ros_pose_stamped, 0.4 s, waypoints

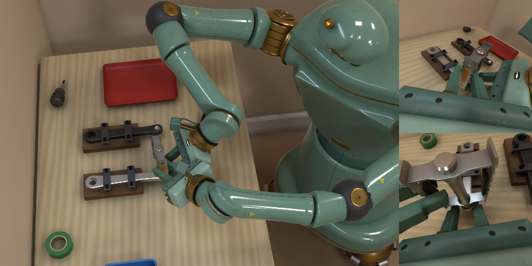R 618 -251 846, 58 -41 -70, -57 -82 1, 27. L 646 -232 905, -11 -92 -38, -99 12 1, 21. Camera 1229 377 2216, -44 -37 -81, -62 78 -2
right_pose: {position: {x: 0.6178, y: -0.2505, z: 0.8461}, orientation: {x: 0.880, y: -0.275, z: 0.369, w: 0.119}}
right_gripper: {position: 0.0267}
left_pose: {position: {x: 0.6458, y: -0.2321, z: 0.9047}, orientation: {x: 0.554, y: -0.620, z: 0.367, w: 0.417}}
left_gripper: {position: 0.0210}

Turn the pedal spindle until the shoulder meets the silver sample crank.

right_pose: {position: {x: 0.6159, y: -0.2574, z: 0.8460}, orientation: {x: 0.925, y: 0.015, z: 0.380, w: 0.000}}
left_pose: {position: {x: 0.6222, y: -0.2221, z: 0.9069}, orientation: {x: 0.620, y: -0.554, z: 0.413, w: 0.372}}
left_gripper: {position: 0.0198}
